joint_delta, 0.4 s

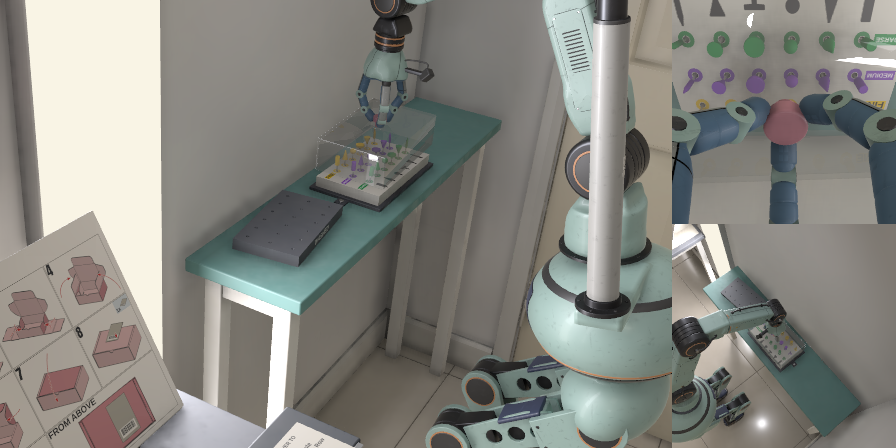R joints 7 9 102 2 58 -69, 439 -54 139, 1 0 -100, 49 87 1, 21, tips 0 -18 145, 17 10 146, -15 8 146. Torso joints 157. Base. Camera -288 1576 872, 39 -78 -49, -87 -48 9

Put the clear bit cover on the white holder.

R500507509500484505485t500518490i475485484m523487484
